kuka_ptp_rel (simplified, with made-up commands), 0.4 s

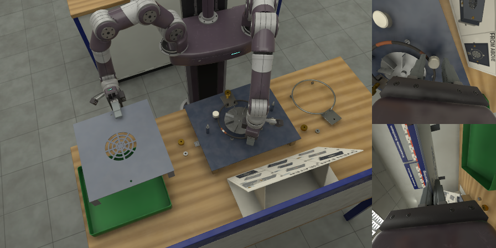R joints 77 35 44 94 -83 -92 -84, 357 -475 218, 99 12 6, 5 1 -100, 8. L joints -19 44 22 68 0 47 -103, 525 28 109, 0 0 -100, 85 -53 0, 42. Torso joints 744. Base. Camera 1086 -286 1277, -51 5 -86, 22 97 -7

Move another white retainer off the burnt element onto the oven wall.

R: GRIP(0.0)
L: PTP_REL {A1 -0.13, A2 0.11, A3 -0.07, A4 -0.12, A5 -0.05, A6 0.16, A7 0.16}
L: GRIP(1.7)
